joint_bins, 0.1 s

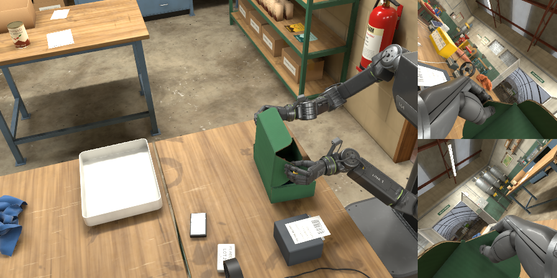R joints 33 27 -34 107 -27 -50 149, 654 -151 984, 83 55 5, 55 -83 1, 0, tips 13 33 103, 18 44 105, 4 45 105, -11 45 103, -23 50 91. L joints 35 22 -39 105 -32 -54 151, 654 109 982, 84 -54 6, -54 -84 -1, 0, tips 13 -33 103, 19 -43 105, 4 -44 104, -10 -44 102, -23 -48 91. Torso joints 616. Base. Camera 1092 974 1915, -16 -75 -64, -96 27 -6

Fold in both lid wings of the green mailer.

126 116 131 123 114 130 131 0 127 126 129 128 129 129 128 128 128 128 128 128 128 128 128 128 119 126 121 114 126 135 0 128 128 128 127 129 127 128 128 128 128 128 128 128 128 128 128 128 128 128
